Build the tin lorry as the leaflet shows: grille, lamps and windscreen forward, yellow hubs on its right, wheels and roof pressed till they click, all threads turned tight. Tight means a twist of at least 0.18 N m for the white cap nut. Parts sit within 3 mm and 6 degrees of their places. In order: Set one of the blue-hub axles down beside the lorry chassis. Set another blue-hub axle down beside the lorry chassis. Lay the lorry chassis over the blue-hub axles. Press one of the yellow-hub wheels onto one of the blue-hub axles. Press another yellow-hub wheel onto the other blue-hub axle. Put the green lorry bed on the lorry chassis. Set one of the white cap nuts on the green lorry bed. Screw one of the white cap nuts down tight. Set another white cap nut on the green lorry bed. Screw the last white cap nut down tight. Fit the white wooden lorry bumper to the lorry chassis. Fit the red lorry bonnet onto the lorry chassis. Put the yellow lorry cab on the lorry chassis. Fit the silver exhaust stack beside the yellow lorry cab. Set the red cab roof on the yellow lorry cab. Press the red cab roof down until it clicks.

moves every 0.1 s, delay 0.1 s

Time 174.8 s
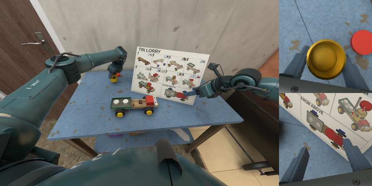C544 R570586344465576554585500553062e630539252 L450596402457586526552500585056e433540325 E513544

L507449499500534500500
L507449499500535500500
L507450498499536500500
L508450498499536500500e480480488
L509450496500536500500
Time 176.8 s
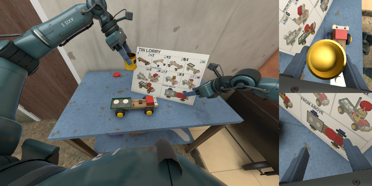C544 R570586344466576554585500553062e631539252 L492550358550586493486500401056e411530317 E513544

L504548489500536500500
L502549490500535501500
L501547492501533500500
L501537494501526500500
L501525496500517500500
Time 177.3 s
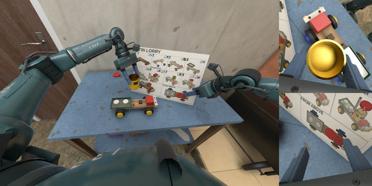C544 R570586344466577554585500553062e630539252 L495576351535586463427500431056e421542322 E513544

L500512498500509500500
hold
hold
hold
L505500493
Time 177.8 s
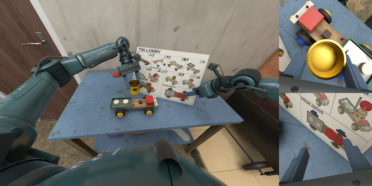C544 R570586344466576554585500553062e630539252 L495583350528586458417500444056e425544323 E513544

L510501485
L513502479
L514502477
L513501479
L510501484
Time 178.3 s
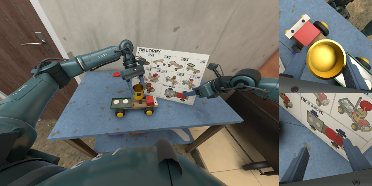C544 R570586344466576554585500553062e630539252 L501584341528587458417500444056e424546323 E513544

L506505492e500500500
L502509498
L500510500
L499509500
L499505500
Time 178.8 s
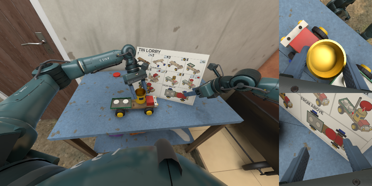C544 R570586344466576554585500553062e630539252 L503588338528586458417500444056e424547322 E513544

L500502500
hold
hold
hold
L501502500500501501500
L501504500
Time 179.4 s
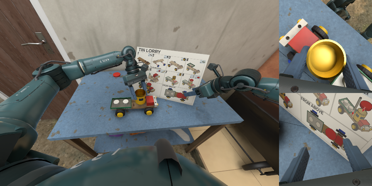C544 R570586344466576554585500553062e630539252 L503589338528586458417500444056e424548322 E513544

L501505500
L500505500
L500505500
L500505500
L500506500
